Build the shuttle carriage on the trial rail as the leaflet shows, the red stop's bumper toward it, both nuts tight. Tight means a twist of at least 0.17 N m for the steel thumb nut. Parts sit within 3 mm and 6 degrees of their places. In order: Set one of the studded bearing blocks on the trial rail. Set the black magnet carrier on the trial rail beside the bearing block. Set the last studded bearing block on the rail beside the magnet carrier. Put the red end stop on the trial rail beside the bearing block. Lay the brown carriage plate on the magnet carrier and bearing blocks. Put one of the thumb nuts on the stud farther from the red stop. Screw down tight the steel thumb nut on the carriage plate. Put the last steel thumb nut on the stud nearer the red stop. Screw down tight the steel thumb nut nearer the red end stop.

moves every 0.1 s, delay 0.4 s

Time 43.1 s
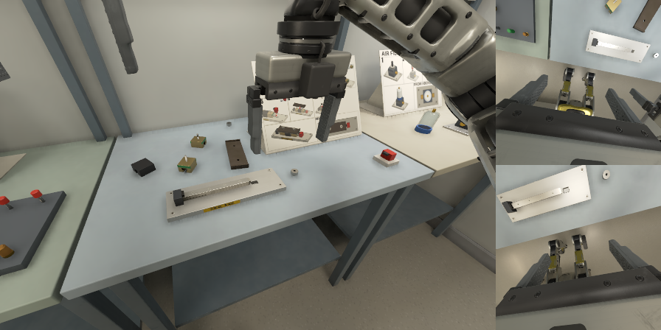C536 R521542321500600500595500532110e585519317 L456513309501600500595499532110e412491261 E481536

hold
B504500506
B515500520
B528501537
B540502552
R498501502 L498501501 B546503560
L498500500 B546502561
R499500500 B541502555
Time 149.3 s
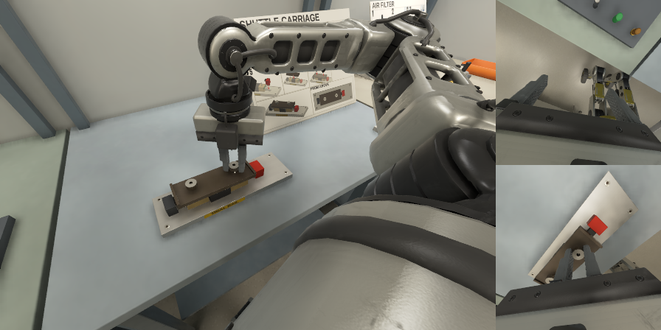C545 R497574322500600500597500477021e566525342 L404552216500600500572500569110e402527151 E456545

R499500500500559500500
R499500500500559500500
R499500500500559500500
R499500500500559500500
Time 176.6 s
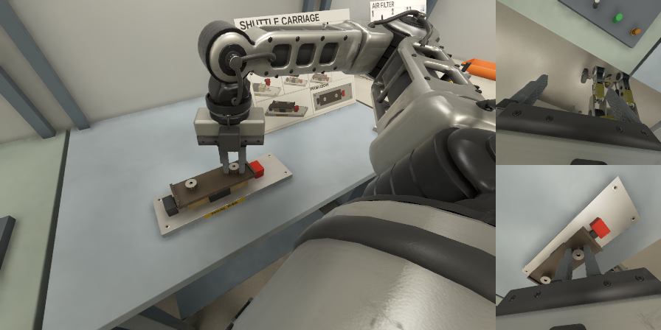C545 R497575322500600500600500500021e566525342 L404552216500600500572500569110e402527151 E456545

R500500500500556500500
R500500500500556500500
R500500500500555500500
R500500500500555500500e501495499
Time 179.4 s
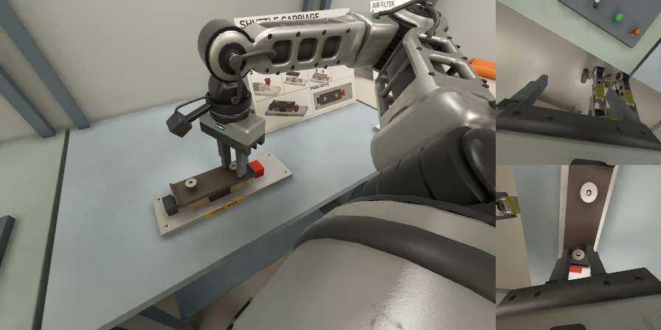C545 R497575322500600500420500560031e566522342 L404552216500600500572500569110e402527151 E456545

hold
R500500500500502500500
R500500500500516500500
R500500500500531500500
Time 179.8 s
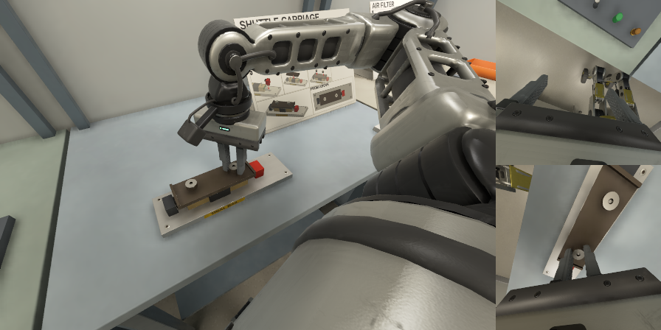C545 R497575322500600500406500533021e566522342 L404552216500600500572500569110e402527151 E456545

R500500500500530500500
R500500500500521500500
R500500500500512500500
hold
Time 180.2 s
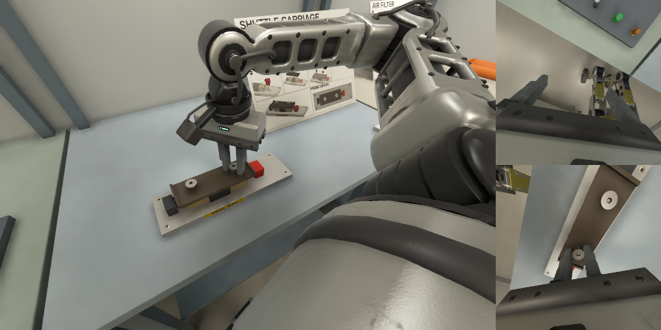C545 R497575322500600500409500541021e566522342 L404552216500600500572500569110e402527151 E456545

hold
R500500500500506500500
R500500500500510500500
R500500500500508500500
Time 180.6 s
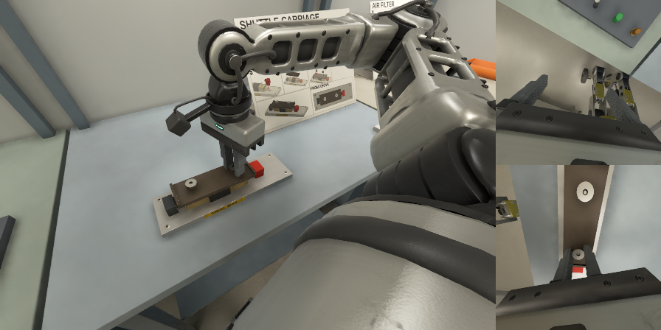C545 R497575322500600500427500568021e566522342 L404552216500600500572500569110e402527151 E456545

hold
hold
hold
hold
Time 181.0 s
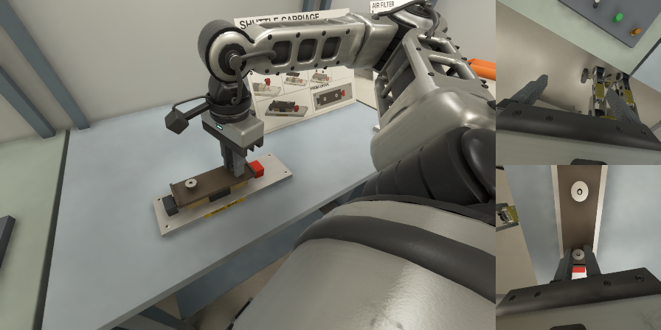C545 R497575322500600500433500574021e566522342 L404552216500600500572500569110e402527151 E456545

R500500500500500500517
Re500495499
hold
hold
hold
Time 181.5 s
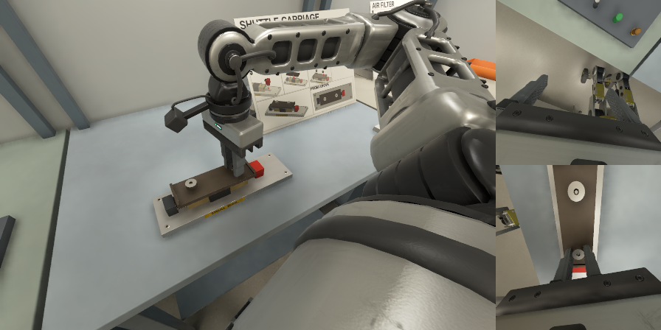C545 R497575322500600500435500576021e566522342 L404552216500600500572500569110e402527151 E456545

hold
R500490500
R501477501
R507464503
R515457506
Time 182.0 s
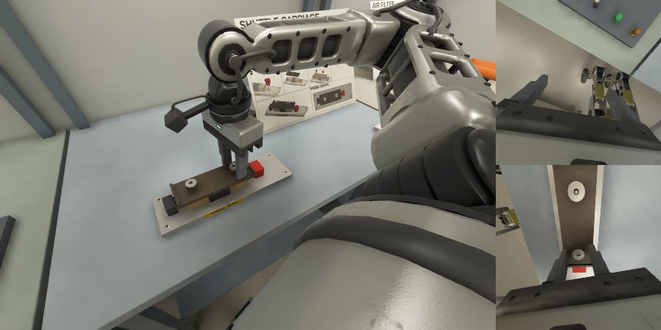C545 R497575321500600500435500576038e566521341 L404552216500600500572500569110e402527151 E456545

R529459513
R542466519
R547473521
R543479519
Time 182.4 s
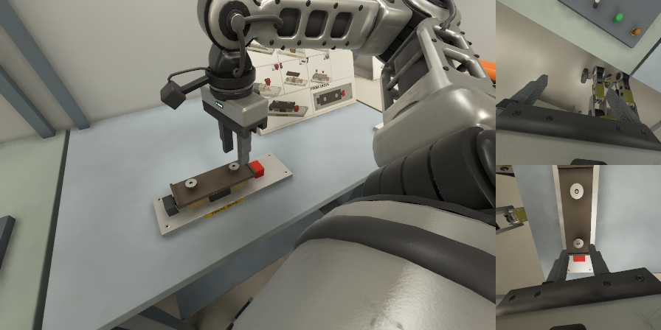C545 R499563322500600500435500576038e567518340 L404552216500600500572500569110e402527151 E456545

R530487513
R518492508
R512495506e508499493
R508497504e507496494
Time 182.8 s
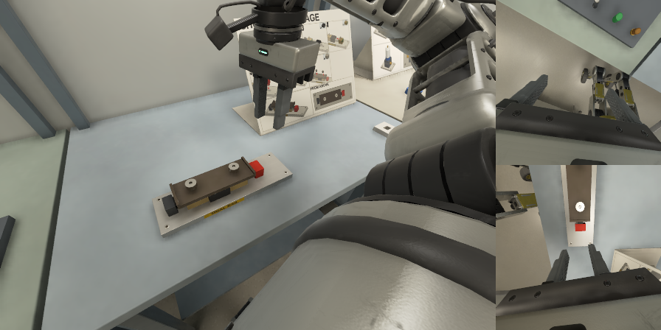C545 R516549330499600500435499576038e581521334 L404552216500600500572500569110e402527151 E456545

Re503497497
hold
hold
hold
